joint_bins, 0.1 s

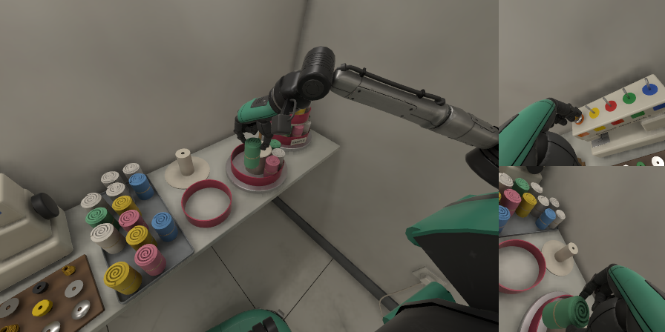R joints 73 74 -58 128 73 -66 9, 466 -208 214, 14 -15 -98, 75 66 0, 23, tips 15 20 124, 15 73 125, 6 43 69, -10 41 61, -21 39 56. L joints 113 105 -71 133 79 -97 54, 352 418 340, 1 0 -100, -86 -51 -1, 96, tips 15 12 123, 21 -106 124, 4 -106 125, -13 -107 122, -28 -104 102. Torso joints 239. Base. Head -24 39. Camera 134 -35 512, 62 -31 -72, -40 -91 5

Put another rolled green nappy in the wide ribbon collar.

125 130 127 123 129 132 122 22 128 128 128 128 128 128 128 128 128 128 128 128 128 128 128 128 128 128 128 128 128 128 255 128 128 128 128 128 128 128 128 128 128 128 128 128 128 128 128 128 128 128 128 128
